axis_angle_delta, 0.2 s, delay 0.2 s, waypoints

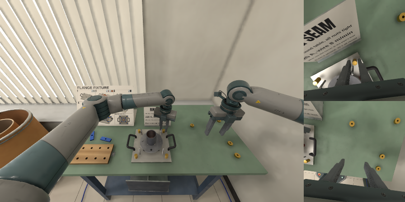R 488 -339 294, 0 0 -100, 0 -100 0, 70. L 592 -81 194, 0 0 -100, -34 -94 0, 25. Base. Head 0 35. Camera 144 -3 752, 81 0 -58, 0 -100 0

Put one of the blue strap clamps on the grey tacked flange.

right position: 0.0 0.0 0.0; rotation: -0.71 -0.44 0.55 0.1
left position: -0.4 5.1 4.5; rotation: 0.01 0.00 1.00 5.4
base: 0.0 0.0 0.0
